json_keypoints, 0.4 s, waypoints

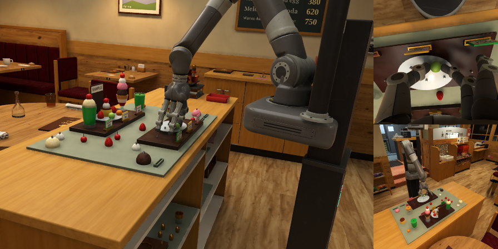R 485 36 68, 1 0 -100, -7 100 0, 23, tips 0 -25 175, 30 102 174, 0 22 177, -30 99 175. Base. Camera -181 1108 444, 48 -83 -29, -85 -52 7
{"arm": {"points": [484.5, 35.9, 188.2, 486.7, 14.1, 68.3, 483.9, 57.2, 68.2], "thumb": [0.0, -24.7, 174.7], "index": [30.3, 101.8, 173.7], "middle": [0.0, 21.8, 176.8], "ring": [-30.3, 98.8, 175.0]}, "base": [0.0, 0.0, 0.000]}

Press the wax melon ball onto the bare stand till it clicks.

{"arm": {"points": [493.4, 37.3, 202.5, 494.7, 12.6, 82.5, 491.5, 62.2, 82.5], "thumb": [0.0, -28.0, 174.7], "index": [30.3, 103.7, 172.7], "middle": [0.0, 25.3, 176.9], "ring": [-30.3, 101.1, 173.6]}, "base": [0.7, 0.0, -0.001]}
